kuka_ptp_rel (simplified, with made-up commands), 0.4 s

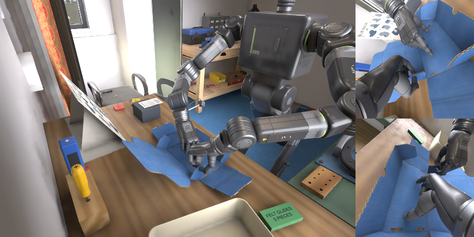R joints 50 15 -64 70 70 -57 -38, 486 25 13, 0 -1 -100, 21 98 0, 70, tips 13 -11 122, 16 105 124, 6 44 74, -10 40 66, -21 39 60. L joints 59 38 -73 76 87 -44 -56, 554 150 49, 26 5 -96, -21 98 -1, 0, tips 16 -39 106, 19 -52 108, 7 -45 63, -10 -43 56, -22 -42 51. Torso joints 370. Base. Camera 897 515 553, -49 -70 -51, -82 58 0

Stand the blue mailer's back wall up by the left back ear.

R: PTP_REL {A1 0.02, A2 -0.04, A3 0.01, A4 -0.11, A5 0.05, A6 0.00, A7 -0.08}
R: GRIP(55.5)
R: SET_thumb({thumb_x 1.1, thumb_y 0.3, thumb_z 0.1})
R: SET_index({index_x -1.4, index_y -0.2, index_z -0.1})
L: PTP_REL {A1 -3.24, A2 4.85, A3 -2.22, A4 11.09, A5 -14.98, A6 7.64, A7 11.50}
